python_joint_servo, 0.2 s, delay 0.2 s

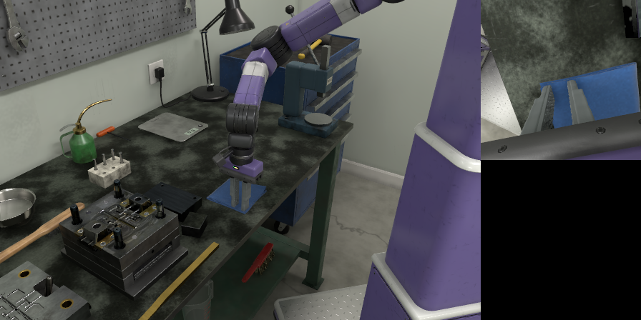R joints -60 58 -104 90 -124 78 22, 149 454 16, 0 1 -100, 70 71 1, 22. Torso joints 607. Camera -808 672 734, 84 -19 -51, -22 -98 1
arm.servo_j([-1.046, 1.010, -1.811, 1.571, -2.158, 1.367, 0.387])
arm.gripper.move(0.022)
torso.move(0.607)

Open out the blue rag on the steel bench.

arm.servo_j([-1.070, 0.998, -1.811, 1.576, -2.170, 1.372, 0.423])
